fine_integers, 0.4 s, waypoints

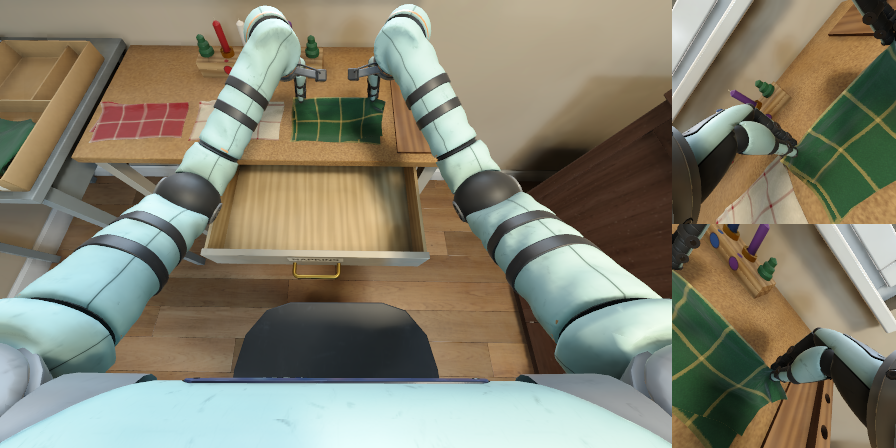R 690 -89 836, 0 -1 -100, 100 6 0, 0, tips 13 34 106, 18 42 106, 3 39 106. L 686 87 836, 0 0 -100, -100 5 0, 0, tips 12 -34 106, 18 -43 106, 3 -42 106. Base. Head 0 55. Camera 177 0 1257, 37 0 -93, 0 -100 0
68952,-8891,83612,21521,22786,-23,0,1258,3353,10585,1840,4218,10555,268,3932,10626,68615,8651,83563,-21621,22721,6,0,1234,-3381,10591,1818,-4324,10583,326,-4181,10608,0,0,0,15,9606

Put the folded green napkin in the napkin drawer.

63660,-8975,90440,21538,22806,-9,0,1318,4858,10098,1679,3256,10164,374,3500,10380,63443,8668,90403,-21633,22724,24,38,1343,-5057,10109,1648,-3289,10202,383,-3603,10315,-10,6,0,11,9606
